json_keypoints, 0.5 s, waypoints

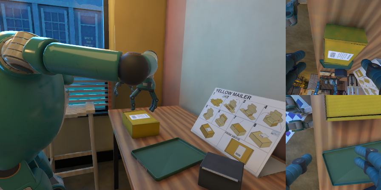R 458 -210 188, -11 2 -99, 98 -18 -12, 76, tips 0 -47 145, 12 46 146, -12 45 146. L 526 156 187, -9 -63 -77, 99 -10 -3, 100, tips 0 59 146, 12 -58 147, -12 -58 147. Base. Camera 84 -851 401, 49 85 -20, 87 -50 3
{"right": {"points": [471.6, -212.4, 307.2, 411.0, -201.3, 193.6, 504.7, -218.6, 182.5], "thumb": [0.0, -47.5, 145.2], "index": [11.5, 45.7, 146.4], "middle": [-11.5, 45.5, 146.4]}, "left": {"points": [537.2, 231.7, 279.5, 586.1, 149.3, 185.6, 466.7, 161.8, 189.3], "thumb": [0.0, 59.3, 145.7], "index": [11.5, -57.9, 146.5], "middle": [-11.5, -57.9, 146.8]}, "base": [0.0, 0.0, 0.000]}

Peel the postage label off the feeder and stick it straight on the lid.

{"right": {"points": [470.8, -212.0, 304.9, 410.4, -201.0, 191.3, 503.7, -218.3, 180.2], "thumb": [0.0, -47.4, 145.6], "index": [11.5, 46.1, 146.7], "middle": [-11.5, 45.2, 146.4]}, "left": {"points": [537.3, 231.5, 276.5, 585.9, 149.1, 182.4, 466.9, 161.5, 186.4], "thumb": [0.0, 58.6, 145.5], "index": [11.5, -57.5, 146.8], "middle": [-11.5, -58.4, 146.7]}, "base": [-0.1, 0.0, 0.000]}
